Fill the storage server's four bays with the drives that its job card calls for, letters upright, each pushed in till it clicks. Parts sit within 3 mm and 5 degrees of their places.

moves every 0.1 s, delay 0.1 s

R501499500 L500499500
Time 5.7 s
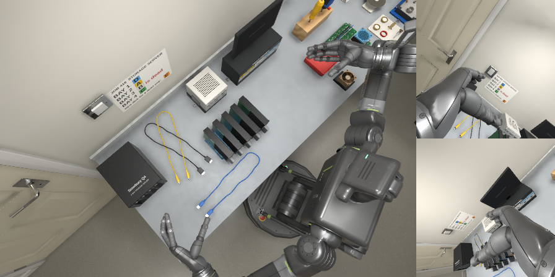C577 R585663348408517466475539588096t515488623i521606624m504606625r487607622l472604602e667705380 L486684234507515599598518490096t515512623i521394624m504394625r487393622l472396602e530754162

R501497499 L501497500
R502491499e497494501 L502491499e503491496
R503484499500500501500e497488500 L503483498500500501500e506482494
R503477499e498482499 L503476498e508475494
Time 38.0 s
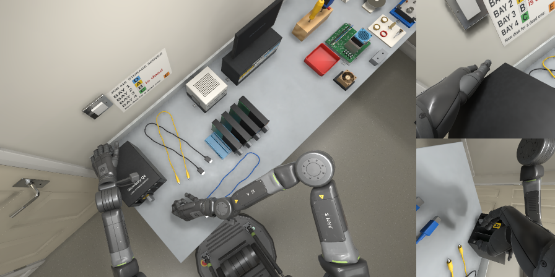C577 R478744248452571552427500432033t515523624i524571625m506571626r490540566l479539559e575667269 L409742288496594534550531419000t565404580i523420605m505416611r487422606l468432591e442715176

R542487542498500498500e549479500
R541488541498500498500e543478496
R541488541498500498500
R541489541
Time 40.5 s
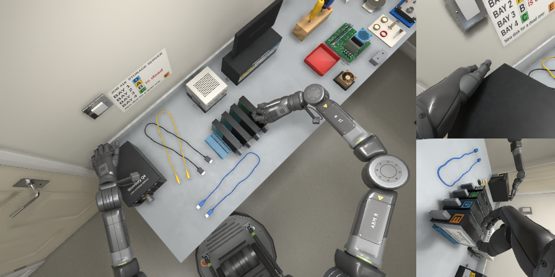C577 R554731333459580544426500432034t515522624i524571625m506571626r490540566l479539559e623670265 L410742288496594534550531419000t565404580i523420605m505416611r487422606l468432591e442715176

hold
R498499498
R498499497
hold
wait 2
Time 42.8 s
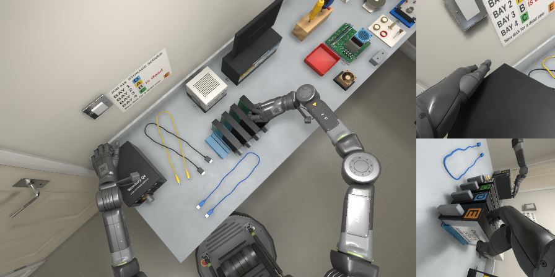C577 R552744338456580541426494433034t515522624i524571625m506571625r490540566l479539559e613680268 L410742288496594534550531419000t565404580i523420605m505416611r487422606l468432591e442715176

R499499498t500505500i500495500m500501500
R498499498
Rt500505500i499500500
R497498499t500504500i500502500
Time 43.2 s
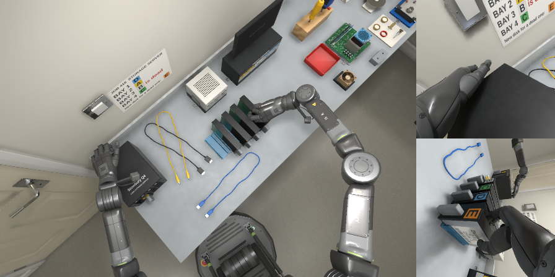C577 R552744337456580541426494433029t515526624i524569626m506571625r490540566l479539559e613680268 L410742288496594534550531419000t565404580i523420605m505416611r487422606l468432591e442715176

R498499499t500504500
Rt500504500
Rt500504500
Rt500504500i500499500
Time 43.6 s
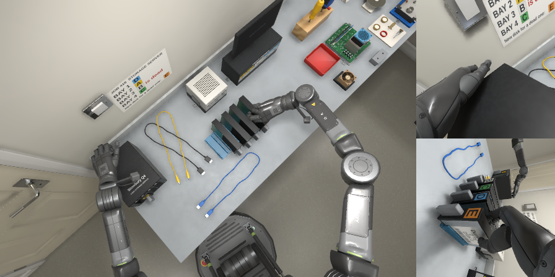C577 R551744337456580541426494433026t515531624i524571626m506572625r490540566l479539559e612680268 L410742288496594534550531419000t565404580i523420605m505416611r487422606l468432591e442715176

Rt500499500
Rt501509497i499494499m500496499r500501498l500500499
Rt502519493i499489497m500491497r500500497l501500497
Rt503526489i498486496m500488496
Rr500500497l501501497
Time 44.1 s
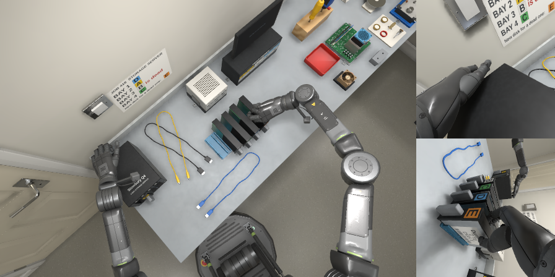C577 R551744338456580541426494433022t515533624i524570625m506570624r490540565l479539558e612680268 L410742288496594534550531419000t565404580i523420605m505416611r487422606l468432591e442715176

Rt502524490r500500497
Rr500500497l500500498
Rr500500497l500500498
hold
R499497498r500501497l500501498
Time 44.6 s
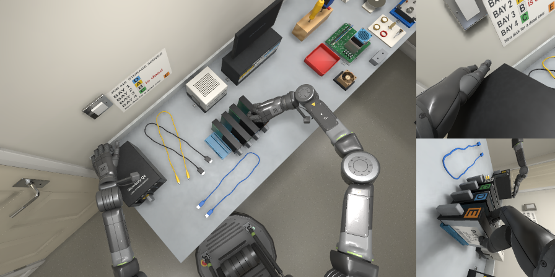C577 R551744338456580541426494433021t515534624i523569625m506570624r491540560l479540554e612680268 L410742288496594534550531419000t565404580i523420605m505416611r487422606l468432591e442715176

R499490498502500498500 L503499501
R498481497504500497500 L506499504
R499471497504500497500r499501498l500501498 L508498506
R501463496 L508497505
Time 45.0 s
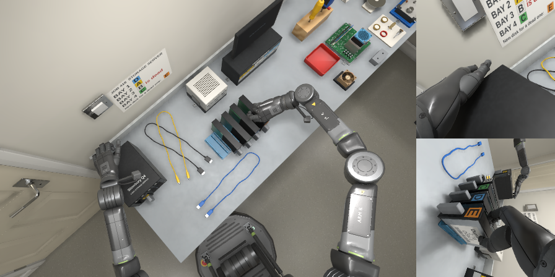C577 R551741337459580543426498433021t516534624i524569625m507570624r491541558l479541552e614678268 L411742290496594534550531419000t565404580i523420605m505416611r487422606l468432591e443715177

R502452495 L508498505
R501444493r500502499e510473495 L507499504e504497506
R496441486e512470492 L504499502e502496505
R491445478 Le500496503
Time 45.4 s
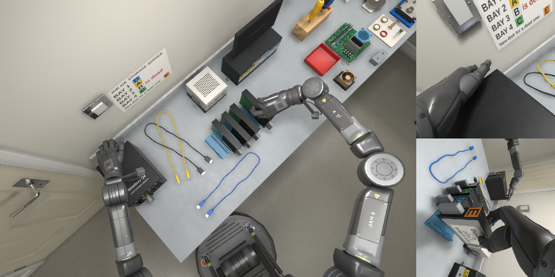C577 R551723336460580544426500433021t516534624i524569625m507570624r490542556l478542551e619669266 L414742292496594534550531419000t565404580i523420605m505416611r487422606l468432591e444714179

R481456466
R473469457
R467483451e514494492
R466491450500500501500
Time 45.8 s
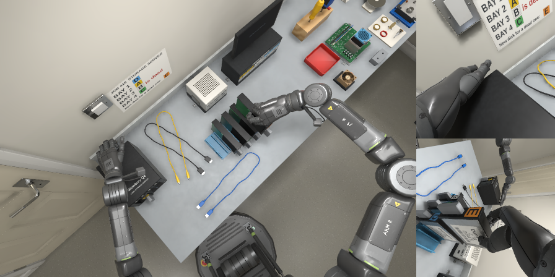C577 R543708323460580544426500433021t516534624i524569625m507570624r490543556l478542551e626659261 L414742292496594534550531419000t565404580i523420605m505416611r487422606l468432591e444714179

R465496450
R464496449
R464497448499499501500
R465497448
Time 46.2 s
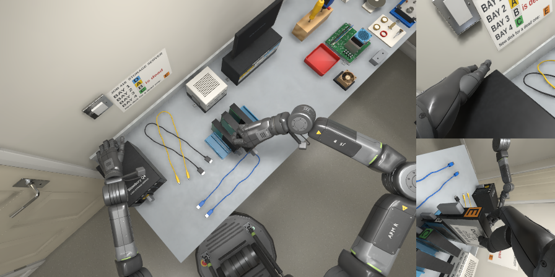C577 R529708303459580544426499433021t516534624i524569625m507570624r490543556l478542551e629657259 L414742292496594534550531419000t565404580i523420605m505416611r487422606l468432591e444714179

R465496449e488490503
R465497449499500501500t500524490e483487504
R466497450e477480503
R465497448e470471501
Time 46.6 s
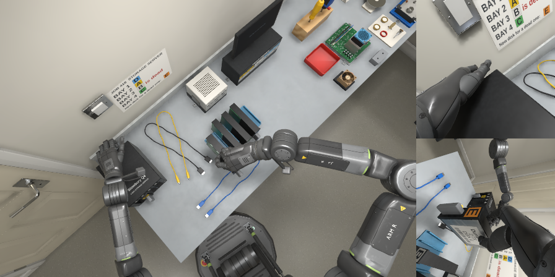C577 R515708284459580543426498433021t516534624i524569625m507570624r490543556l478542551e624652260 L414742292496594534550531419000t565404580i523420605m505416611r487422606l468432591e444714179

R465498449500499501500e463467499
R464500449e454461495
R464505451e443457489
R463511453499500501500
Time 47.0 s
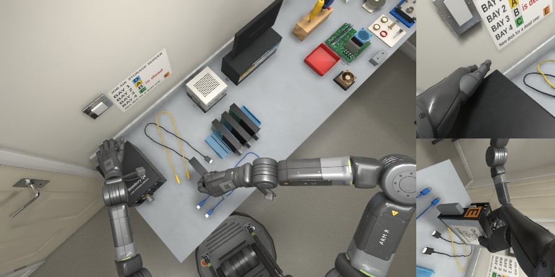C577 R500709264458580542427497432021t516534624i524569625m507570624r490543556l478542551e610638260 L414742292496594534550531419000t565404580i523420605m505416611r487422606l468432591e444714179

R464519457
R464524461e421477475
R465530465e424493478
R465533467e432509485
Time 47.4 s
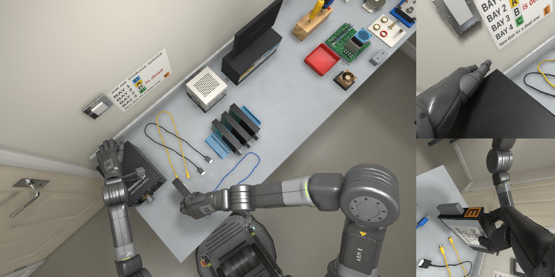C577 R485718248458581542427497432021t516534624i524569625m507570624r490543556l478542551e580623251 L414742292496594534550531419000t565404580i523420605m505416611r487422606l468432591e444714179

R466535470e441521492
R467534472e450530497 L502498500
R470531481e462534503
R476527491e475535508
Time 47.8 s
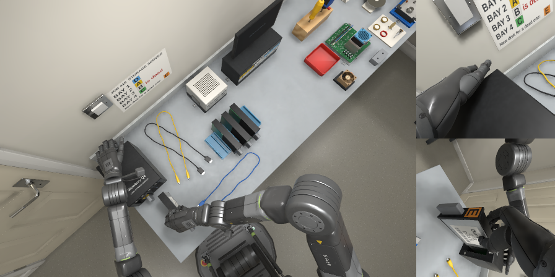C577 R471733236458581542427497432021t516534624i524569625m507570624r490543556l478542551e555629246 L414742292496594534550531419000t565404580i523420605m505416611r487422606l468432591e444714179

R483518501e488529511
R491511504e496521510
R496504505t499523491i499487497m499489496e500514508
Re502508506
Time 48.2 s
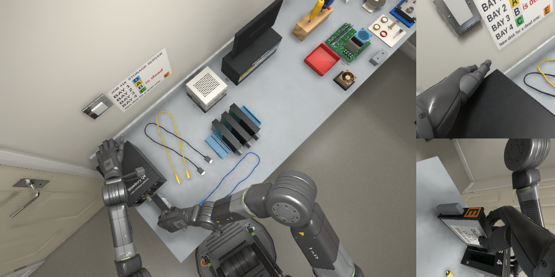C577 R464741236458580542427497432021t516534624i524569625m507570624r490543556l478542551e548640249 L414742292496594534550531419000t565404580i523420605m505416611r487422606l468432591e444714179

R501498500
hold
hold
hold
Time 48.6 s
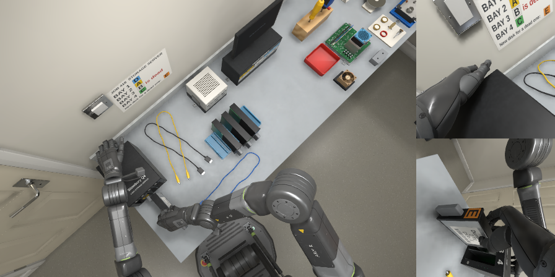C577 R464741237457580542427496432021t515534624i524569625m506570624r490543556l478542551e549642251 L414742292496594534550531419000t565404580i523420605m505416611r487422606l468432591e444714179

hold
hold
hold
R503497500 L503498499
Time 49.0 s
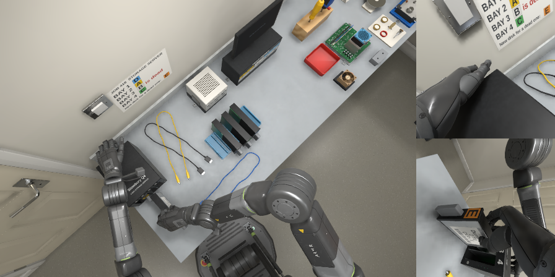C577 R464741237457580542427496432021t515534624i524569625m506570624r490543556l478542551e549642251 L414742292496594534550531419000t565404580i523420605m505416611r487422606l468432591e444714179

hold
R503497500
Rt501524490
hold
hold
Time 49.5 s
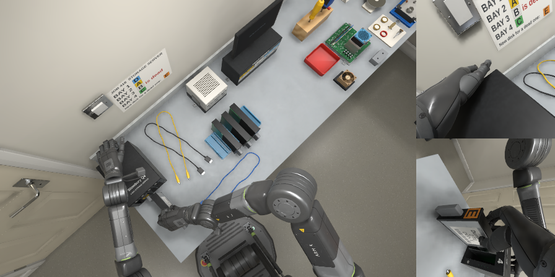C577 R464741237457580542427496432021t515534624i524569625m506570624r490543556l478542551e549642251 L414742292496594534550531419000t565404580i523420605m505416611r487422606l468432591e444714179

R501497500
R500498502500500501500
R499498504
R498498505499501502500
R498498504e505510508
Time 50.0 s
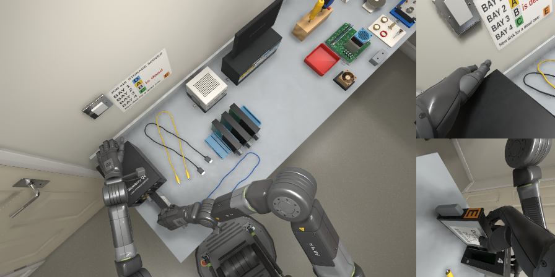C577 R464742238457580542427496432021t515534624i524569625m506570624r490543556l478542551e550643252 L414742292496594534550531419000t565404580i523420605m505416611r487422606l468432591e444714179

R498498504
R498498504499500501500
R498497504
R498497503
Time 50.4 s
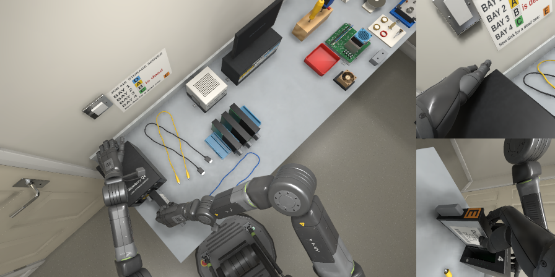C577 R462742240456580541426494433021t515534624i524569625m506570624r490543556l478542551e551646254 L414742292496594534550531419000t565404580i523420605m505416611r487422606l468432591e444714179

R497496503
R497497503e501506503
R497497503e502507504
R498497504
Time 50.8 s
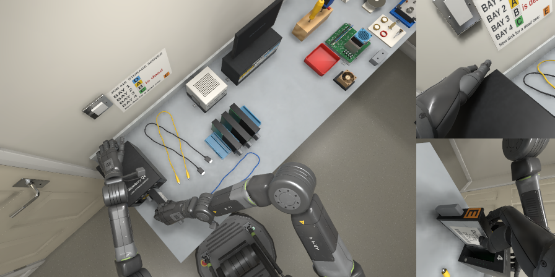C577 R461742242456580541426494433021t515534624i524569625m506570624r490543556l478542551e552648255 L414742292496594534550531419000t565404580i523420605m505416611r487422606l468432591e444714179

R497496505t502524491m499488496
R497497504
R497498503
R498498503
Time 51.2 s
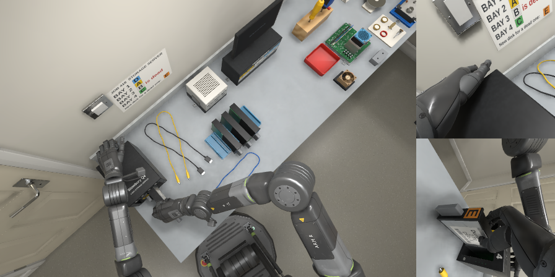C577 R459742244456580541426493433021t515533624i524569625m506570625r490543556l478542551e552650256 L414742292496594534550531419000t565404580i523420605m505416611r487422606l468432591e444714179

R498497504
R498497504
R497497504
R497498504
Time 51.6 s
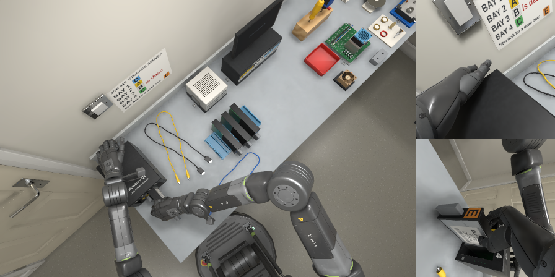C577 R457742245456580541426493433021t516534624i524569625m506570625r490543556l478542551e552651257 L414742292496594534550531419000t565404580i523420605m505416611r487422606l468432591e444714179

R497498505
R497498505 L501498500
R496498505
R497499505
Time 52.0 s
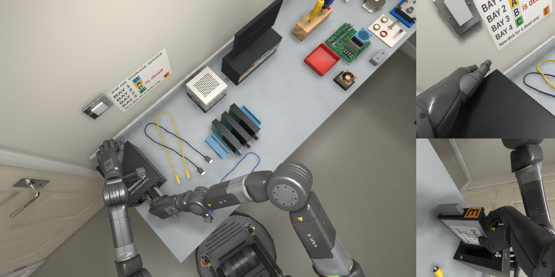C577 R456742247456580541426493433021t516534624i524569625m506570625r490543556l478542551e551652257 L414742292496594534550531419000t565404580i523420605m505416611r487422606l468432591e444714179

R497499505
R497499505
R497499505
R497499505
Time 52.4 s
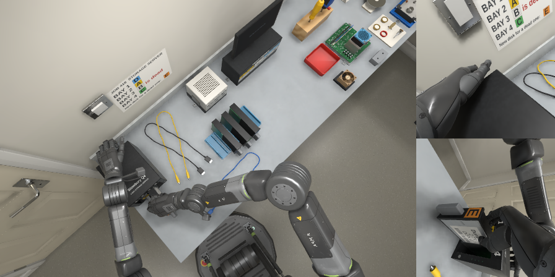C577 R454742249456580540426493433021t516534624i524569625m506570625r490543556l478542551e551653257 L414741292496594534550531419000t565404580i523420605m505416611r487422606l468432591e444714179

R496499506
hold
hold
R501499501
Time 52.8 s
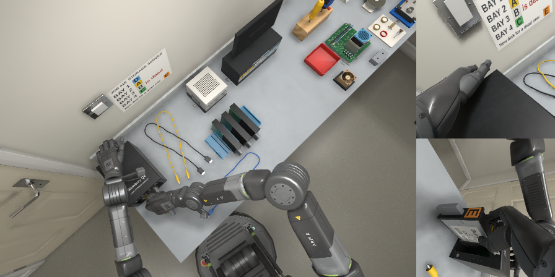C577 R453742251456580540426493433021t516534624i524569625m506570625r490543556l478542551e551655257 L414742292496594534550531419000t565404580i523420605m505416611r487422606l468432591e444714179

R501498500
hold
R501499499t500516495i499492498m500492498
Rt500504499i500498500m500498500
R500499500t500499500i500501500m500501500
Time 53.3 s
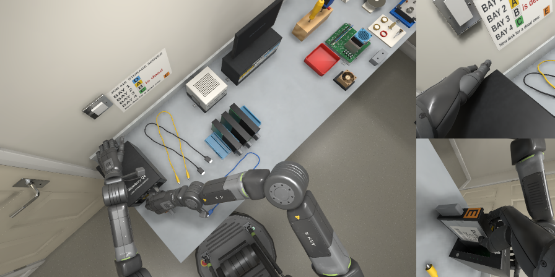C577 R452742251456580541426493433021t515533624i524569625m506570625r490543556l478542551e551655257 L414742292496594534550531419000t565404580i523420605m505416611r487422606l468432591e444714179

R499499500t500499500i500501500m500501500
R498499500t500498500i500502500m500502500
R498500500t500498500i500502500m500502500
R500499497t500490500i500506500m500507500r500499502l500499501
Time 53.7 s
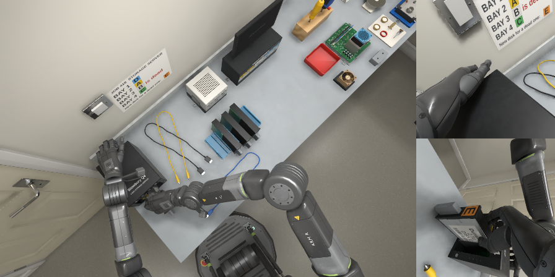C577 R451742251456580541426493433026t516531625i525571626m506572625r490543556l478542551e550655257 L414742292496594534550531419000t565404580i523420605m505416611r487422606l468432591e444714179

R506498491t499487500i499504500m500505500r500496503l500498505
R515497483t499490500i499501500m500502500r500498506l500499504
R525497474t500496500m500498500r500499504l500499503
R532498468501500500500m500497500r500500503l501499504
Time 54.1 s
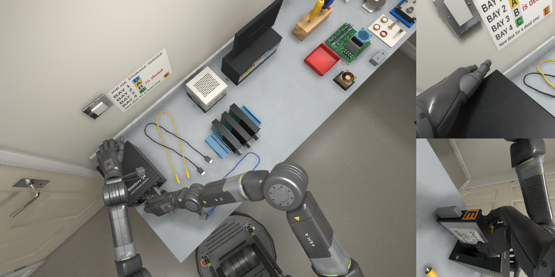C577 R453742248456580541426493433042t515519625i524576626m506578625r490540559l478540554e550653257 L414742292496594534550531419000t565404580i523420605m505416611r487422606l468432591e444714179

R535501468502500501500t500501500r500500502l501499504e507487499
R536507470504500501500r500500502e509499505
R536514475507500502500r500500502e510514511
R534520481509500502500r500500502l500500501e509526514
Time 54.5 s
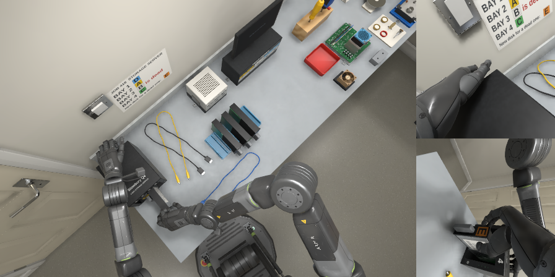C577 R466743236455578543426494433041t515519625i524575626m506575625r490540563l479539558e553648256 L414742292496594534550531419000t565404580i523420605m505416611r487422606l468432591e444714179

R529524489508499503500r500500502e512536517
R519524497506499502500r500500502e513540516
R506518506e512533512
R496510512e511522509
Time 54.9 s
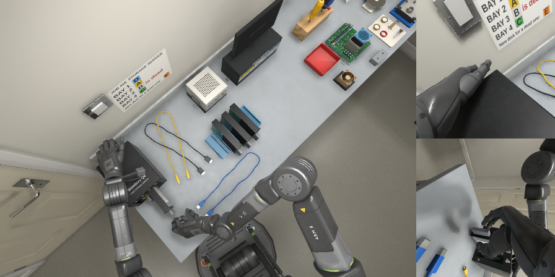C577 R477751231452572551427499432040t515519625i524575626m506575625r490540565l478539559e558661263 L414742292496594534550531419000t565404580i523420605m505416611r487422606l468432591e444714179

R489503514
R487501514500500500500
R484499518e501506501
R479499525e502508502
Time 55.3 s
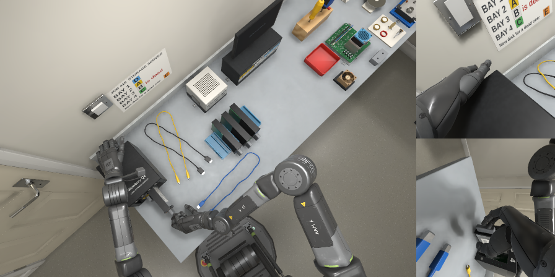C577 R474754235452572550428500431039t515519625i524575626m507572623r490540566l478539559e560667265 L414741292496594534550531419000t565404580i523420605m505416611r487422606l468432591e444714179

R476500528m499504503e498508500 L500500501
R476501529m499505504e494505498
R475499530m498507505e492505497
R478500524m499505503e494508498
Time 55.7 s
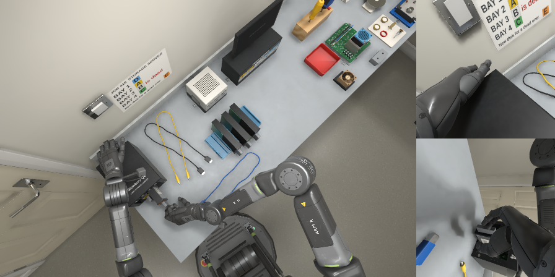C577 R467754244452571551427500431039t515519625i524575626m507572625r490540566l479539559e560669265 L414741292496594534550531419000t565404580i523420605m505416611r487422606l468432591e444714180

R482499521m499505502e495505498
R486498516
R488498514m499505502 L500500499499499500500
R490498512m499505501 L500501500
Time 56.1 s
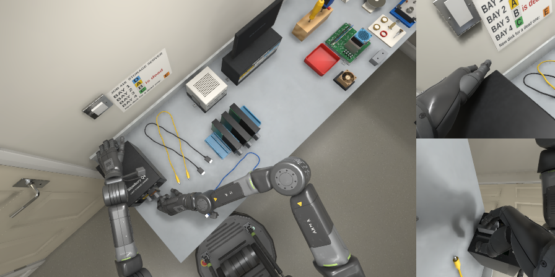C577 R460755251452571551427500431040t515519625i524575626m506574626r490540566l479539559e558671264 L414741292496594534550531419000t565404580i523420605m505416611r487422606l468432591e444713180

R493498509 L501500499
R494498510 L503500497
R494498510 L503500496
R493498511m497506503 L503500496
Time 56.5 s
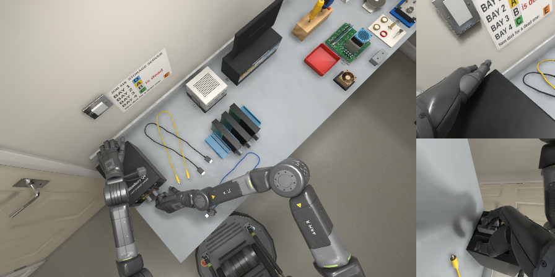C577 R458755253451572550428500430040t515519625i524575626m507573624r490540566l479539559e557672264 L415742291496594533550531419000t565404580i523420605m505416611r487422606l468432591e445714180

R492498513m497507503 L503499497
R492498514 L503500497
R491498515m496508504
R491498516 L502500498l500503499
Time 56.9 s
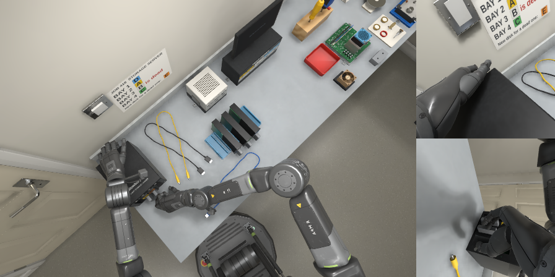C577 R458755253451572549429499430039t515519625i524575626m507572624r490540566l479539559e557672264 L416741290496594533550531419000t565404580i523418606m505416611r487422606l468429592e444715178

Rm496509505 Li500503499l500504498
Rm495510505
Li500505498l501505498
Rm495511506 Ll501506498
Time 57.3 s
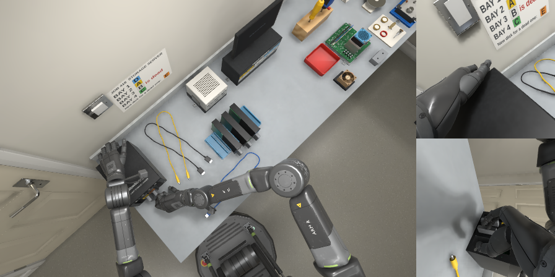C577 R458755253451572548430499429039t515519625i524575626m507572623r490540566l479539559e557672264 L416741290497594533550530419000t565404580i523417606m505416611r487422606l468428592e444715178

Rt500502500i500498500m496509505 Li500506498
R495497511t500503500m498504503 L500500501l501507497
R500497504t501511498i500494499m499499501r500500499l500500499 L497500503i500506498
R508496497t502520495i499490498m499493499r500500497l501500497 L496500504l501506497
R516494490t500499500i500499500m499499501r500500499l501500500 L496499504i500504499
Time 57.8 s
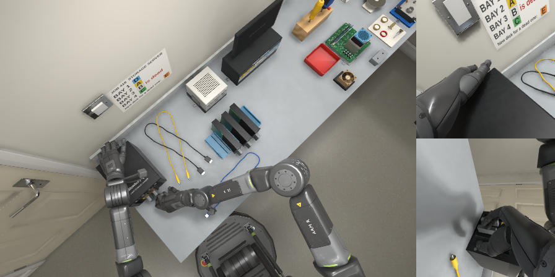C577 R458755253451572549429500430034t515524624i524572626m507573624r490540566l478539559e558672264 L416742291497595532550530419000t565404580i523420604m505416611r487422606l468432590e444714179

R529487485m499500501r500500501l500500501 L498498503i500499501
R540479486 L500496502i500497502l500497502
R547476500i500502500 L500497501
R550477515499501499500 Ll499497502
